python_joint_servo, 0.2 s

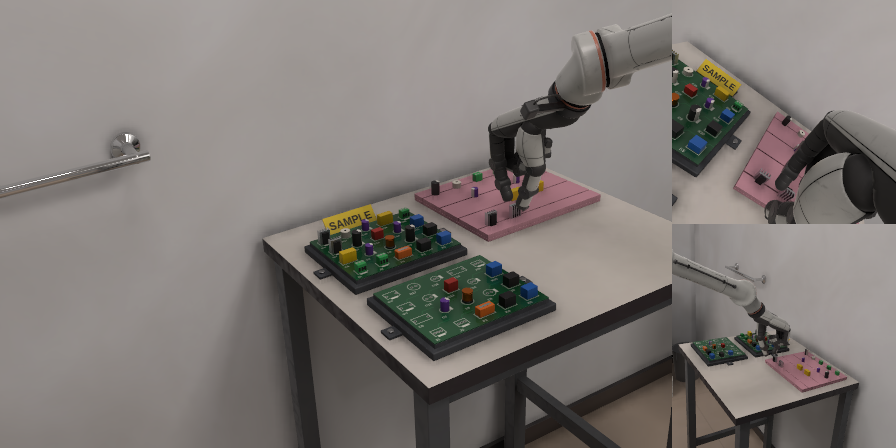R joints 3 18 96 0 32 -19, 741 1 78, 4 2 -100, 100 3 4, 4, tips 22 48 177, 22 85 178, 9 62 105, -14 57 94, -30 56 84. Torso joints 348. Base. Camera -234 803 654, 81 -39 -44, -46 -88 -8
arm.servo_j([0.055, 0.315, 1.668, 0.006, 0.556, -0.323])
arm.gripper.move(0.004)
arm.move_thumb(0.022, 0.048, 0.177)
arm.move_index(0.022, 0.085, 0.178)
arm.move_middle(0.009, 0.062, 0.105)
arm.move_ring(-0.014, 0.057, 0.094)
arm.move_little(-0.030, 0.056, 0.084)
torso.move(0.348)
base.move(0.000, 0.000, 0.000)

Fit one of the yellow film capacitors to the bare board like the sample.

arm.servo_j([0.134, 0.424, 1.518, 0.071, 0.606, -0.464])
arm.gripper.move(0.005)
arm.move_middle(0.009, 0.062, 0.106)
arm.move_ring(-0.014, 0.057, 0.093)
arm.move_little(-0.030, 0.055, 0.084)
